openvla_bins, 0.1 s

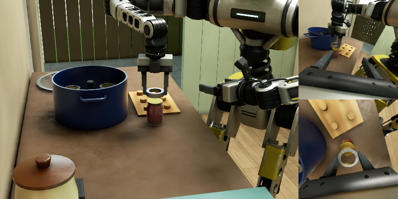R 20 -29 1422, 0 93 38, 100 2 -6, 58. L 199 -43 1277, -52 -16 84, 85 -20 49, 88. Base. Camera 637, 0 -92 -38

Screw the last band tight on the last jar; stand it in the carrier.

128 133 133 128 128 128 120 128 128 128 128 128 128 204 128 128 128
